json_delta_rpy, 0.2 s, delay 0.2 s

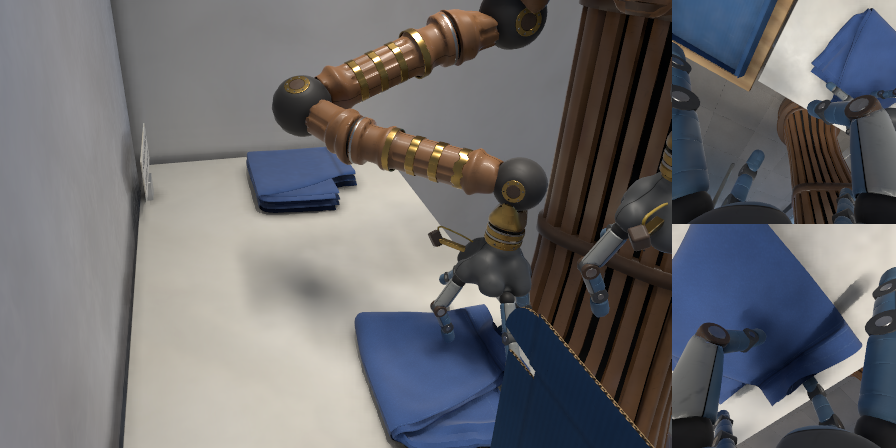R 424 -13 42, 12 -7 -99, -87 48 -14, 76, tips 0 -48 179, 144 0 159, 0 48 179, -144 0 160. L 456 247 260, 0 0 -100, 73 -69 0, 95, tips 0 57 179, 146 0 158, 0 -58 179, -146 0 157. Base. Camera 1194 454 740, -60 -64 -49, -73 68 1

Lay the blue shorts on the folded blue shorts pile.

{"right": {"position": {"x": -0.9, "y": 0.3, "z": -0.7}, "rotation": {"roll": 0.2, "pitch": 1.0, "yaw": 0.0}}}
